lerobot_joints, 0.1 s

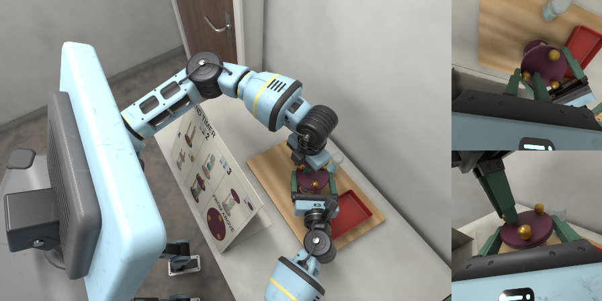R joints 83 -1 -55 58 -69 38 113, 613 188 133, 16 98 -14, 99 -17 -1, 95. L joints 129 33 -101 79 -78 89 -105, 585 209 164, -1 0 -100, 49 -87 -1, 26. Torso joints 419. Base. Camera 402 -124 886, -4 50 -86, 99 -9 -10
{"right_j1.pos": 82.6, "right_j2.pos": -1.2, "right_j3.pos": -55.5, "right_j4.pos": 57.8, "right_j5.pos": -69.3, "right_j6.pos": 38.1, "right_j7.pos": 113.4, "right_grip.pos": 86, "left_j1.pos": 128.8, "left_j2.pos": 32.5, "left_j3.pos": -101.4, "left_j4.pos": 79.0, "left_j5.pos": -77.7, "left_j6.pos": 88.7, "left_j7.pos": -105.3, "left_grip.pos": 24, "t1.pos": 419.3, "forward.pos": 0.0, "left.pos": 0.0, "turn_left.pos": 0.0}

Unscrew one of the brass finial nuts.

{"right_j1.pos": 82.2, "right_j2.pos": -1.4, "right_j3.pos": -55.3, "right_j4.pos": 57.4, "right_j5.pos": -69.1, "right_j6.pos": 38.2, "right_j7.pos": 112.6, "right_grip.pos": 76, "left_j1.pos": 128.0, "left_j2.pos": 32.4, "left_j3.pos": -100.7, "left_j4.pos": 78.9, "left_j5.pos": -78.6, "left_j6.pos": 89.0, "left_j7.pos": -130.1, "left_grip.pos": 9, "t1.pos": 421.1, "forward.pos": 0.0, "left.pos": 0.0, "turn_left.pos": 0.0}
